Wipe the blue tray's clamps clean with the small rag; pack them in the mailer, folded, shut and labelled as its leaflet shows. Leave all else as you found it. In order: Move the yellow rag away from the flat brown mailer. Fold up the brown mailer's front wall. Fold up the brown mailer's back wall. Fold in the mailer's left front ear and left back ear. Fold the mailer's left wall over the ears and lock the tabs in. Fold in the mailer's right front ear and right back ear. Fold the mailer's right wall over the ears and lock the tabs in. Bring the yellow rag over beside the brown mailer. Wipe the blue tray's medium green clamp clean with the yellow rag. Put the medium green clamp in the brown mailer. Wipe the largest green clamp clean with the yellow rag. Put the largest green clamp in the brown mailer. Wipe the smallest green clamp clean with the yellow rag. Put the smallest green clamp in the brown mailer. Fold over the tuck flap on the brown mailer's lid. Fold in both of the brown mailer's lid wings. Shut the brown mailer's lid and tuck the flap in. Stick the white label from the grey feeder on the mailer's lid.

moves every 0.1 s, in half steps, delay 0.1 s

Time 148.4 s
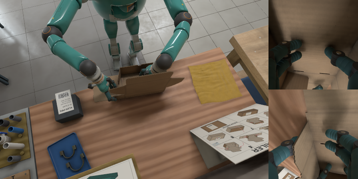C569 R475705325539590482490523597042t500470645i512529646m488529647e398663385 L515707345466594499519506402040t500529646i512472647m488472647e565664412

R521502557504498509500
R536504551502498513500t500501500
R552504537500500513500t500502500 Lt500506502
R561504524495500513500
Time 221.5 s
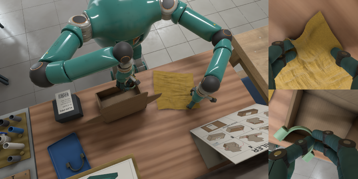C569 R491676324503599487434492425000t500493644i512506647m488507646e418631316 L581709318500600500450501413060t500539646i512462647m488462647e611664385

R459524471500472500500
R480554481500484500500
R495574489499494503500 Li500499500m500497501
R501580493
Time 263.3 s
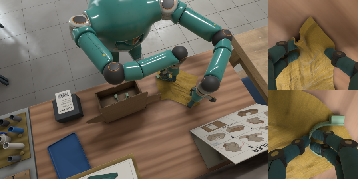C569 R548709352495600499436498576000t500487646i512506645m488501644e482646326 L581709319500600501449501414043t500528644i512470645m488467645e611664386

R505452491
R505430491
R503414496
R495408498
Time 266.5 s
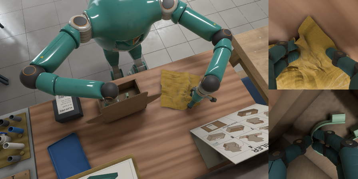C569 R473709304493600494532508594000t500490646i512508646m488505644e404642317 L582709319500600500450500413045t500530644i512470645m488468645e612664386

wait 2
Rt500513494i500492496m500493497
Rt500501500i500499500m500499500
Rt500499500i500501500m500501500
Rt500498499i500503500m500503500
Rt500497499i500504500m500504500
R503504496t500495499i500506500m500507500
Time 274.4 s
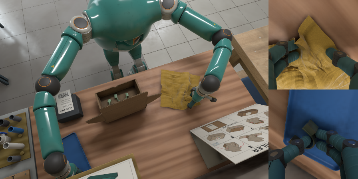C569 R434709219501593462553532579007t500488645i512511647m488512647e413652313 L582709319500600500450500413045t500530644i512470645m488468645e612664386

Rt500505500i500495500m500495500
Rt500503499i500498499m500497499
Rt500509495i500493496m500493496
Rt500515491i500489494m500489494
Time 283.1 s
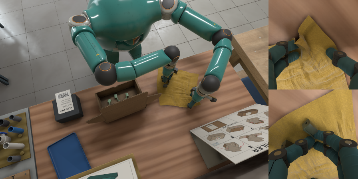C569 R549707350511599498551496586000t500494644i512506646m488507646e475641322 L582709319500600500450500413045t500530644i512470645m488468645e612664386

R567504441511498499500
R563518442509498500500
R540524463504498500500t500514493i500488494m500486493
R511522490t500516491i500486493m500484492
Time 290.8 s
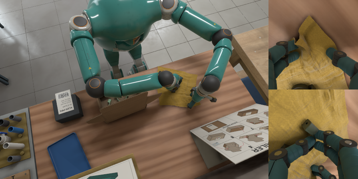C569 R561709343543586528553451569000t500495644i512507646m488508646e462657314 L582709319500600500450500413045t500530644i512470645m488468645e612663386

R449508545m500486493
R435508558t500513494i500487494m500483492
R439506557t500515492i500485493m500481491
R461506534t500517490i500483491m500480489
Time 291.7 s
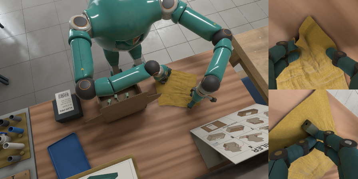C569 R547710356544586528553451569000t500496643i512507646m488509646e453656312 L582709319500600500450500413045t500531644i512470645m488468645e611663386

R510478488500500504500
R532476471498500505500t500514493i500485493m500482491
R554484451496500506500t500510495i500489494m500486493
R564502444496500506500
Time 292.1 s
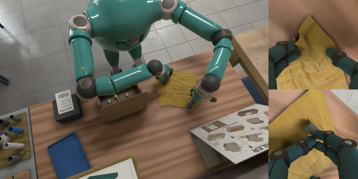C569 R550707353541587527554453570000t500496643i512507646m488508646e456653312 L582709319500600500450500413045t500530644i512470645m488468645e612663386

R562518445495502504500
R538528464497502504500i500489495m500486494
R508528489t500513493i500487494m500484493
R475520521t500512494i500488494m500485493
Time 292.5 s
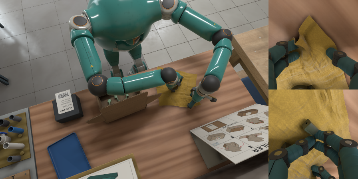C569 R561710343538589524556457571000t500495644i512507646m488508646e466656316 L582709319500600500450500413045t500531644i512470645m488468645e612663386

R449510545t500510495m500485493
R435510558t500512494i500486493m500483491e460484486
R439508557t500514493i500484493m500481491
R462492536t500516491i500483491m500480489
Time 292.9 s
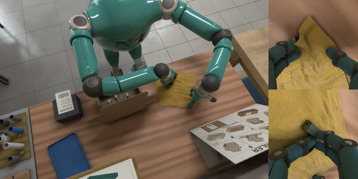C569 R551710352539589523556457571000t500496643i512507646m488509646e457653313 L582709319500600500450500413045t500530644i512470645m488468645e612664386

R493478508499500503500m500480490
R529476473t500514493i500485493m500482491
R554484451498500501500t500510495i500489494m500486493
R563502442496502502500
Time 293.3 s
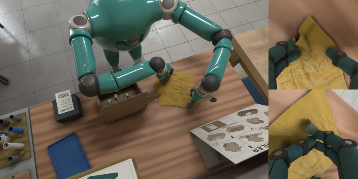C569 R550707353538590523557458571000t500495643i512507646m488508646e458650313 L582709319500600500450500413045t500531644i512470645m488468645e612664386

R560516444i500489495
R536528465t500512494i500488494m500485493
R509532491t500514493i500486494m500484492
R475520521t500513494i500487494
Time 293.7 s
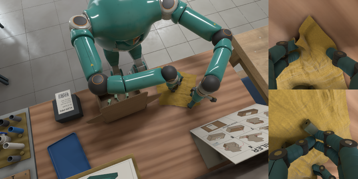C569 R561709343537590521558460571000t500495644i512507646m488508646e466653316 L582709319500600500450500413045t500531644i512470645m488468645e612664386

R448510543t500511494m500484492
R435512558t500513494i500485493m500483492
R438508559t500515492i500484492m500481490
R461494539t500517490i500484492m500482492
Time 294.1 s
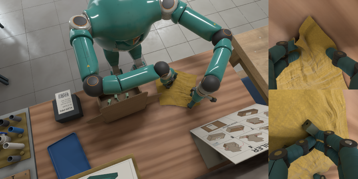C569 R552710351539590520558460571000t500496643i512507646m488508646e460652314 L582709319500600500450500413045t500530644i512470645m488468645e612664386

R492478511504498503500i500484492
R522476485507496501500e508492503
R544484463507496501500e521500507
R559500447506498499500
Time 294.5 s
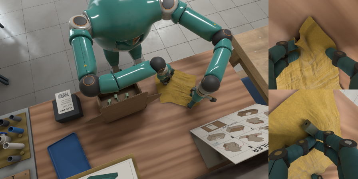C569 R550707352539590521557459571000t500496643i512507646m488508647e458650313 L581709319500600500450500414044t500530644i512470645m488468645e612664386

R560516444505498497500
R538530464t500516491i500485493m500484492
R511530490502500499500t500515492i500486493m500485493
R476520523t500512494i500488495m500487494
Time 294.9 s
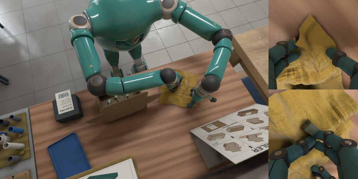C569 R561709343539589525555456571000t500496643i512507646m488508647e465655315 L582709319500600500450500413044t500530644i512470645m488468645e611663386

R447512546t500512494i500488494
R434512557t500514492i500486493m500484492
R436512556t500516491i500484492m500482491
R458510536t500517490i500483491m500481490
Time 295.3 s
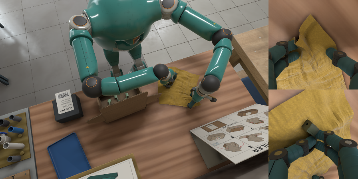C569 R552710351540588525555455570000t500496643i512507646m488509647e458654313 L582709319500600500450500413044t500530644i512470645m488468645e611663386

Rm500481491
R491510513
hold
R493508512502498504500
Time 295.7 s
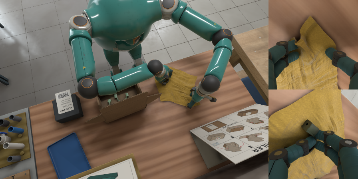C569 R548710354541588524555455570000t500496643i512507646m488509647e455653312 L581709319500600500449500414044t500530644i512470645m488468645e611663386

R497492512498496501500
R506478508493494499500
R527474487487490495500
R544484463481488494500
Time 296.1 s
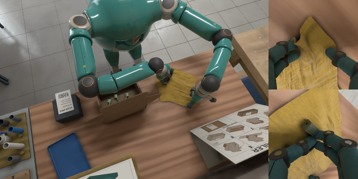C569 R550707354541589521552458574000t500496643i512507646m488508647e457651313 L581709319500600500449500414044t500530644i512470645m488468645e611663386

R552500448479488493500
R553516445479490493500
R535522463486494494500t500512494i500488495m500486494
R508522489t500511494i500489495m500487494e503500501
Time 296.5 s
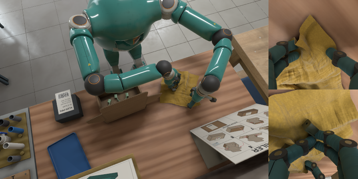C569 R560708344545589511544468584000t500496643i512507646m488508647e463651315 L582709319500600500450500413044t500530644i512470645m488468645e611663386

R477514522e487490495
R455508549e476490492
R442508559t500514493i500487494m500485493
R443506557t500516492i500485493m500483492
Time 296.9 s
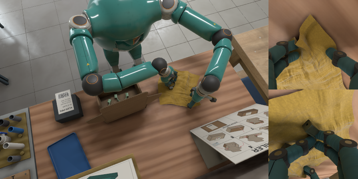C569 R554710350546588510543468584000t500496643i512507646m488508647e461650314 L582709319500600500450500413044t500530644i512470645m488468645e611664386

R464506535t500518490i500483492m500482491
hold
R495506504t500517490i500484492
hold
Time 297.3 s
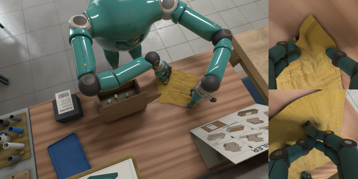C569 R548710356546588510543468584000t500496643i512506646m488509647e458649313 L582709319500600500450500413044t500530644i512470645m488468645e612664386

hold
Rt500513493i500488494m500486493
R499504498t500505498i500496498m500495498
R501502497t500499500i500501500m500501500
Rt500498500i500502500m500502500
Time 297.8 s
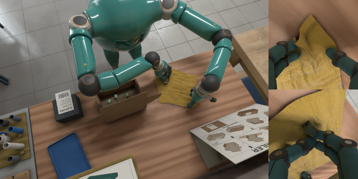C569 R548710356546588510543468584000t500496643i512507646m488509647e458649313 L582709319500600500450500413044t500530644i512470645m488468645e611664386

R501500497t500497500i500503500m500502500
Rt500496500i500504500m500502499
R503500496t500491501i500506500m500504499
Rt500489501i500505500m500504498
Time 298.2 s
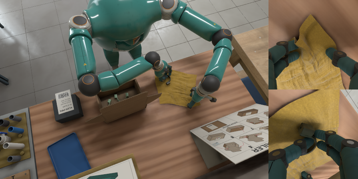C569 R548709356546588510543468584003t500492644i512510646m488514648e458649313 L582709319500600500450500413044t500530644i512470645m488468645e611664386

Rt500491502
Rt500497501i500502500m500501500
Rm500499501
hold
R503500496501498502500t500495500i500506500m500504500
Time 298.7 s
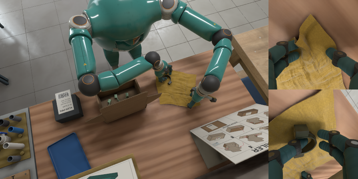C569 R548709356546588510543468584017t500482645i512515646m488517647e458649313 L582709319500600500450500413044t500530644i512470645m488468645e611664386

R504486498496490506500t500494500i500508500m500506499
R504470498490480512500
R499474503486470518500t500497500m500504500
R495486504485462525500
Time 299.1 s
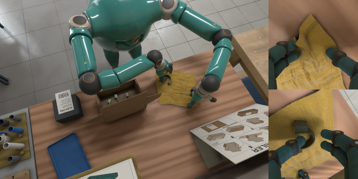C569 R548706356541591510538473589027t500477645i512522646m488521646e460645314 L582709319500600500450500413044t500530644i512470645m488468645e611664386

R493494504485456528500
R492496506483454528500
R492498506483454528500
R492500506483456528500
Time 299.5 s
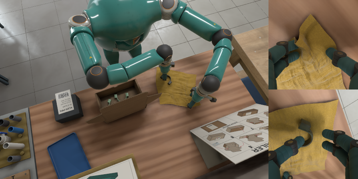C569 R546704358519598509511489599030t500476645i512523646m488523646e469640319 L582709319500600500450500413044t500530644i512470645m488468645e611664386

R494500505485464523500
R496500502490474516500
R497502499495486509500
hold
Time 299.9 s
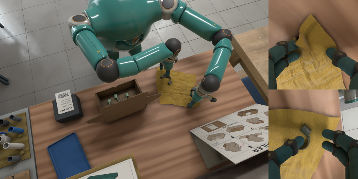C569 R544703359501600501485499599030t500476645i512523646m488523646e477637324 L582709319500600500450500413044t500531644i512471645m488468645e612664386

hold
hold
R504502494500488500500t500502500i500499500m500499500
R502502490500472500500t500507498i500496499m500495499
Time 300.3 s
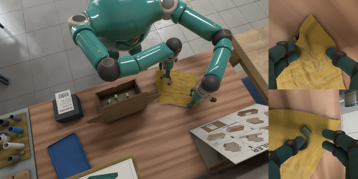C569 R543703359500600500481500598030t500476645i512523646m488523646e478637325 L582709319500600500450500413044t500531644i512471645m488468645e612664386

R500504487500456500500t500502500i500499500m500498500
R499504485500446500500t500506498i500495499m500495499
R499504485500442500500t500497501i500500501m500501501
R499506485500444500500t500497501i500501501
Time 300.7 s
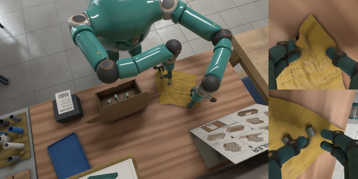C569 R543703357500600500449500586021t500481644i512520646m488519646e477639323 L582709319500600500450500413044t500531644i512471645m488468645e612664386

R500512487500458500500
R502518490500476500500
R502524495500488500500m500501500e502508499
R503526496e503504501
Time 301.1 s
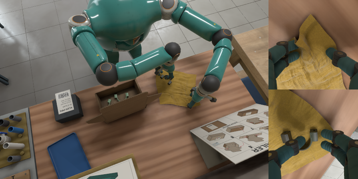C569 R542706355501600500428500569026t500478645i512521647m488521647e475642322 L582709319500600500450500413044t500531644i512471645m488468645e612664386

R502516499e505504502
R502506499
R503502496
hold
Rt500504500i500496500m500495500
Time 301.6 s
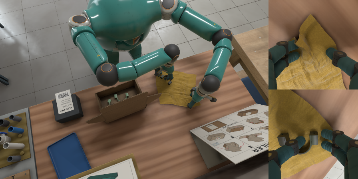C569 R542709355501600500427501568027t500478645i512521647m488522647e476643322 L582709319500600500450500413044t500531644i512471645m488468645e612664386

Rt500505500i500495500m500494500
Rt500505500i500495500m500494500
Rt500505500i500495500m500494500
Rt500505500i500495500m500494500
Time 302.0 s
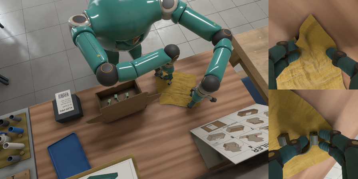C569 R542709355501600500427501568017t500483645i512517647m488516647e476643322 L582709319500600500450500413044t500531644i512471645m488468645e612664386

Rt500505500i500495500m500494500
Rt500499500i500497500m500499499
Rt500511495i500492496m500491496
Rt500522489i500484492m500483492
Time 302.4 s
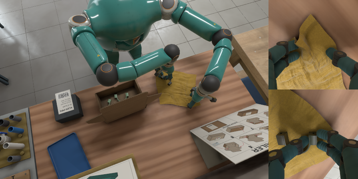C569 R542709355501600500427501568012t500484646i512513647m488513647e476643322 L582709319500600500450500413044t500531644i512471645m488468645e612664386

Rt500529483i500479489m500477489
Rt500528484
Rt500525487i500481491m500479490
Rt500518491i500485494m500484493
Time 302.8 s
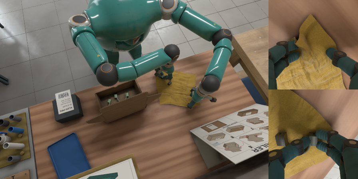C569 R542709355501600500427501568008t500487644i512513646m488512646e476643322 L582709319500600500450500413044t500531644i512471645m488468645e612664386

hold
hold
R502490499501514502500
R509480496501534502500
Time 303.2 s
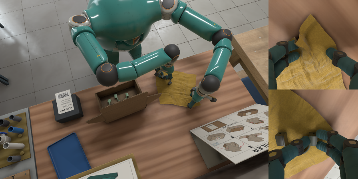C569 R542709355500600500428500569009t500487644i512513646m488512646e476643322 L582709319500600500450500413044t500531644i512471645m488468645e612664386

R540480487500562500500
R571488477500586500500
R575496461500598500500
R563502447500602500500t500521490i500482492m500482492
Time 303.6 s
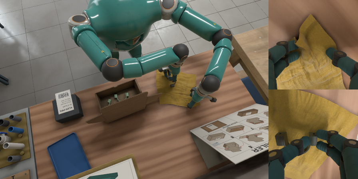C569 R552705351500600500472500596009t500487644i512513646m488512646e481640326 L582709319500600500450500413044t500531644i512471645m488468645e612664386

R552510446502600499500t500524487i500480490m500480490
R542520455499588498500t500526485i500478489m500477489
R524526473499554498500
R504526494t500524487i500480491m500479490
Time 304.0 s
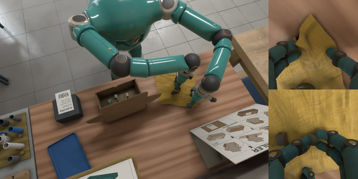C569 R562707341499600500540500592008t500487644i512512646m488512646e489642332 L582709319500600500450500413044t500531644i512471645m488468645e612664386

R473518527500502500500t500518492i500485494m500484493
R447508555
R436506569t500519491i500483493m500483493
R437504566t500522488i500481491m500481491
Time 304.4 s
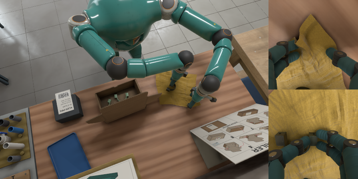C569 R555710349500600499543501590008t500487644i512513646m488512646e485642329 L582709319500600500450500413044t500531644i512471645m488468645e612664386

R462490541t500525486i500479490m500479490
R495476507t500527485m500478489
R531476467t500524487i500480491m500480490
R554488442t500518491i500485493m500484493
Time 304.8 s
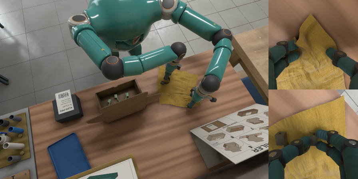C569 R550706355500600500543500590008t500487644i512513646m488512646e481638327 L582709319500600500450500413044t500531644i512471645m488468645e612664386

R564506431
R563518434t500521489i500483492m500482492
R539526457t500524487i500480491m500480490
R510528488t500526485i500478489m500478489
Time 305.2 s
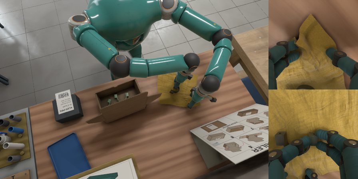C569 R562708341499600501543500590008t500487644i512513646m488512646e489643332 L582709319500600500450500413044t500531644i512471645m488468645e612664386

R475518526t500524487i500480491m500479490
R447508555t500518491i500485493m500484493
R434506570t500521490i500483493m500482492e461474475
R434506570t500522488i500483492m500480490
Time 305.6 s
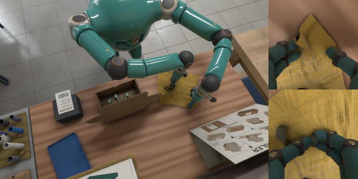C569 R553710351500600500543500590001t500491643i512503642m488514647e484641328 L582709319500600500450500413044t500531644i512471645m488468645e612664386

R459502540t500522487i500489495m500475488
R487502511
Rt500521488m500473487
Rt500520489
